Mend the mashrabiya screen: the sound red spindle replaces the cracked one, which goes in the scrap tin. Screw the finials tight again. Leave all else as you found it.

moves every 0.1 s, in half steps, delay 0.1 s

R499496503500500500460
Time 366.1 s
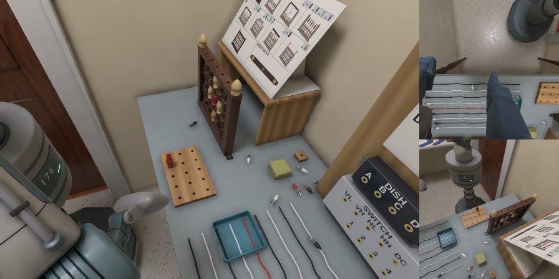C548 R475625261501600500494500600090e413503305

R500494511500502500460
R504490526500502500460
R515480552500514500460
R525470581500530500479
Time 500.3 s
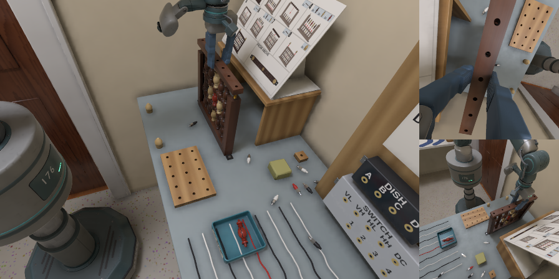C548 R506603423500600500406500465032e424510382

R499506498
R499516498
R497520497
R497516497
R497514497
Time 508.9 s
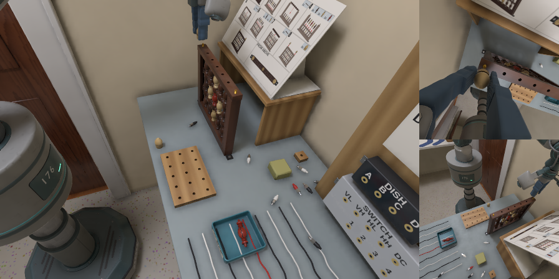C548 R496596454500600500543500410026e421517397

R497498497
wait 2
R504504500
R510512504
R510518504
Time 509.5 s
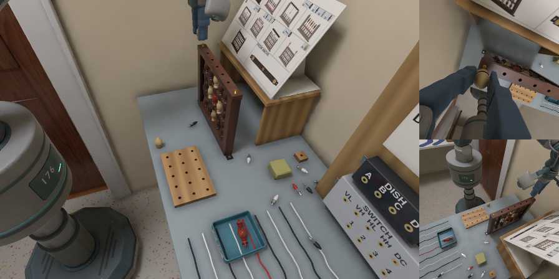C548 R497596455500600500543500410026e422519398

R504520500
R499516498
R497514497
R497512497
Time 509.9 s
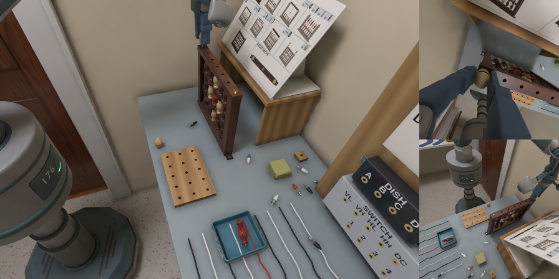C548 R498601456500600500543500410026e423521399

R497512497
hold
R497504497
hold
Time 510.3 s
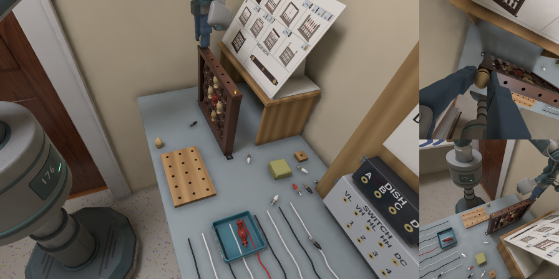C548 R498602456500600500543500410026e423521399

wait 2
R494504496500524500500
R490504496500552500500
R486504497500582500500
R484504498500600500500
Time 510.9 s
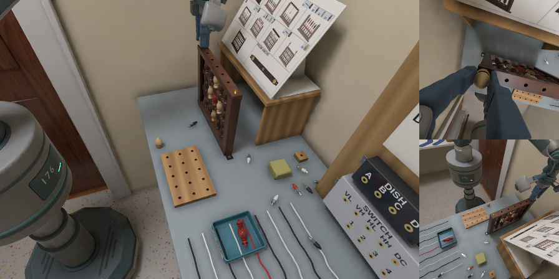C548 R497602455500600501520501402026e422520398

R484504502498608501500
R483504505499610503500
R484504509499612503500
R487504510499612503500
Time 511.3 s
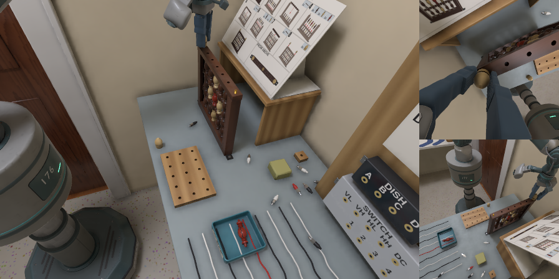C548 R495602456501600501445501417026e421518399

R488504514501610502500
R491504515501606502500
R495504513501590502500
R496504510501568502500
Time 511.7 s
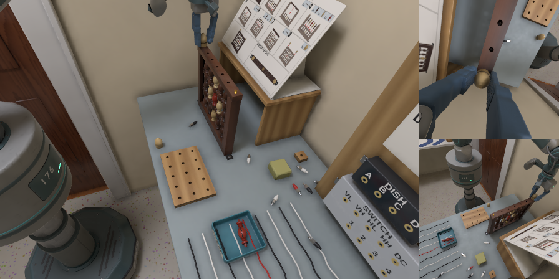C548 R494602458501600500402501480026e420519400

R497504508501538502500
hold
hold
hold
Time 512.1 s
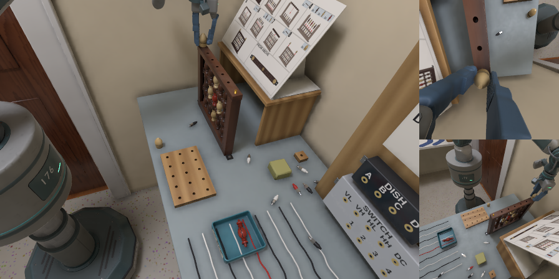C548 R493602459501600500400501504026e421520400

R497504503501500502514
hold
hold
hold
hold
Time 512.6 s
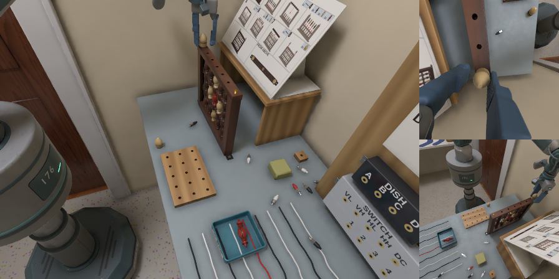C548 R493604460500600500400500504040e421520401

hold
R497492493500486500500
R493488488500464500500
R493488483502436499500
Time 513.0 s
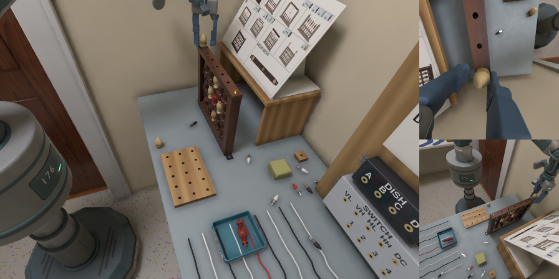C548 R493603459500600500400500497040e420519400

R497492482502412499500
R504496483500398500500
R508498484498392501500
R509498485498392501500
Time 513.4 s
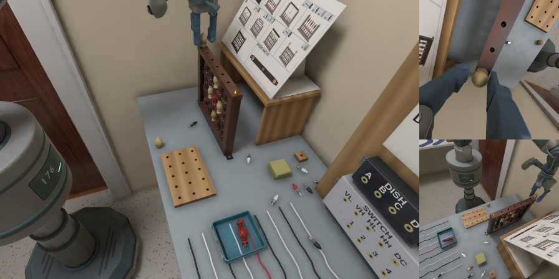C548 R494602456500600501422501437040e420517398

R511496489500392500500
R512496493500392500500
R513498495500392500500
R511498500500402500500
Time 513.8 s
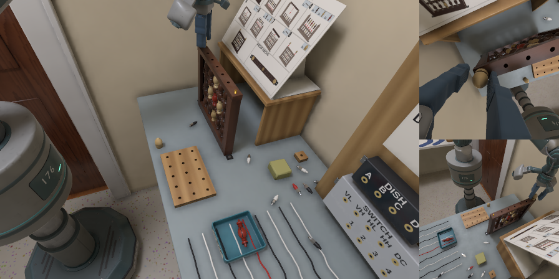C548 R497602455500600500490500400040e422519398

R508498503500422500500
R502496506502450499460
R499496503502478499500
hold
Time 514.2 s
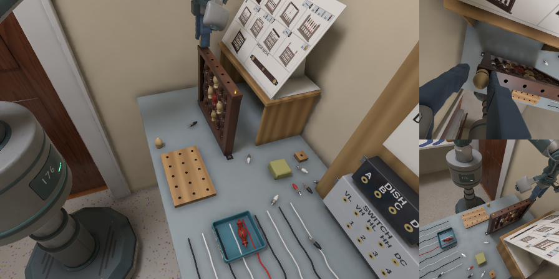C548 R498602456499600500539501408036e424522399

R497498499499500498500
hold
hold
R495496498502514499500
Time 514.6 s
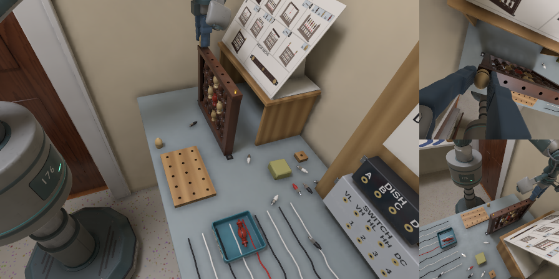C548 R498602456500600500540500408026e423522399

R492496497502538499500
R490496496500564500500
R486496497501588502500
R485496500501602502500
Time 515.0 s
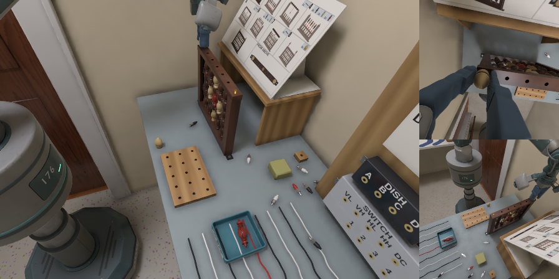C548 R497602455501600500507500400026e422520398

R484496502500606500500
R485496506502608499500
R486496508502608499500
R489496509502608499500
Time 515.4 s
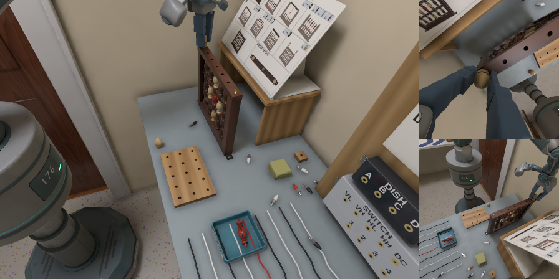C548 R495602456501600499434500425026e421518399

R492496512502606499500
R494496511502596499500
R496496510502578499500
R497496508502550499500
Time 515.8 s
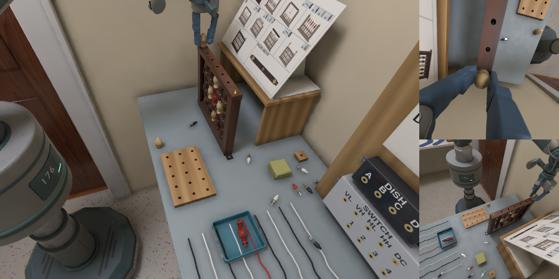C548 R493602458500600499401500488026e421519400

R498496505504522498500
hold
R498496501502500499500
hold
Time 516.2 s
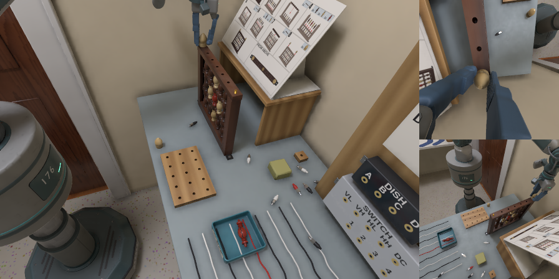C548 R493602459500600500400500505026e421519400

hold
R498496501500498500514
hold
hold
hold
